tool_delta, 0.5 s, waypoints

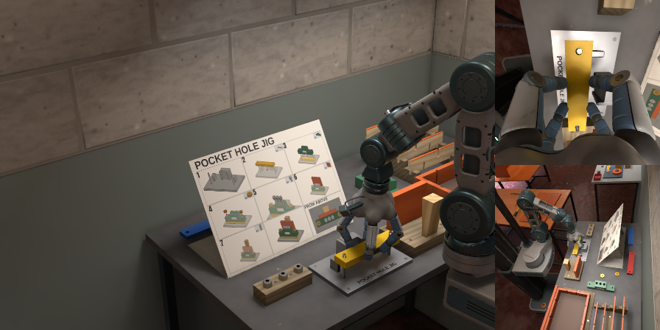R 260 852 1288, -5 100 5, 15 -4 99, 54, tips 0 -36 156, 39 0 157, 0 37 157, -37 0 157. Base. Camera 926, -2 44 90, 100 4 0

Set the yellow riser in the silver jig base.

R498498543500498500485t500512496i482496494m499482494r518496494 B500500500
